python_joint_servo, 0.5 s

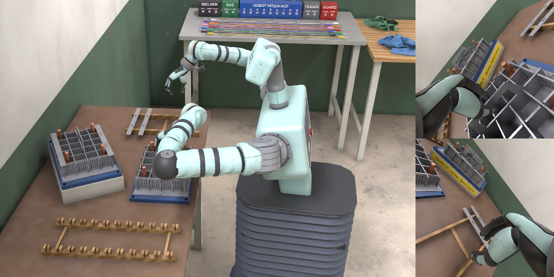R joints 55 86 -21 111 112 -86 42, 520 -312 170, 0 0 -100, 92 40 0, 31, tips 13 17 104, 18 61 105, 3 61 105. L joints 93 49 -66 129 98 -127 142, 470 66 111, 9 2 -100, -99 -6 -9, 4, tips 12 -31 105, 17 -48 105, 3 -47 106. Torso joints 179. Base. Camera 18 1536 1105, 17 -84 -52, -98 -20 0
right.servo_j([0.965, 1.504, -0.369, 1.941, 1.963, -1.493, 0.734])
right.gripper.move(0.031)
right.move_thumb(0.013, 0.017, 0.104)
right.move_index(0.018, 0.061, 0.105)
right.move_middle(0.003, 0.061, 0.105)
left.servo_j([1.626, 0.857, -1.148, 2.245, 1.703, -2.219, 2.485])
left.gripper.move(0.004)
left.move_thumb(0.012, -0.031, 0.105)
left.move_index(0.017, -0.048, 0.105)
left.move_middle(0.003, -0.047, 0.106)
torso.move(0.179)
base.move(0.000, 0.000, 0.000)

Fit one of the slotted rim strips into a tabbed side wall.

left.gripper.move(0.014)
left.move_thumb(0.012, -0.026, 0.105)
left.move_index(0.017, -0.052, 0.105)
left.move_middle(0.003, -0.052, 0.105)
